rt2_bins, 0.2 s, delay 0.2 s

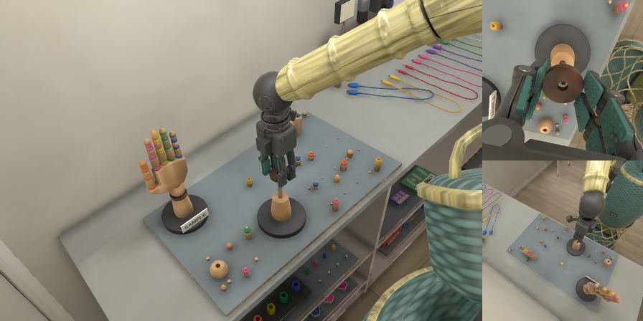R 580 -77 203, 0 0 -100, -99 -12 0, 44. Camera 26 308 892, 64 -33 -69, -54 -83 -11

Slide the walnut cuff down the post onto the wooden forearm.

0 127 128 108 128 128 128 176
